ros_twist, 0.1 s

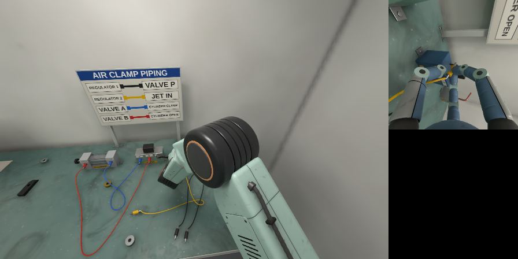R 626 191 962, 91 -21 -34, 15 -60 79, 7, tips 0 -14 146, 5 3 142, -12 8 146. Base. Head -7 38. Camera 59 199 1522, 79 -10 -61, -13 -99 0

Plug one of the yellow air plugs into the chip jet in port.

twist: {linear: {x: 0.075, y: 0.013, z: -0.020}, angular: {x: 0.00, y: 0.00, z: 0.00}}
gripper: {position: 0.000}
thumb: {thumb_x: 0.000, thumb_y: 0.000, thumb_z: 0.000}
index: {index_x: 0.000, index_y: 0.000, index_z: 0.000}
middle: {middle_x: 0.000, middle_y: 0.000, middle_z: 0.000}
cmd_vel: {linear: {x: 0.000, y: 0.000}, angular: {z: 0.00}}
head: {pan: 0.00, tilt: 0.00}
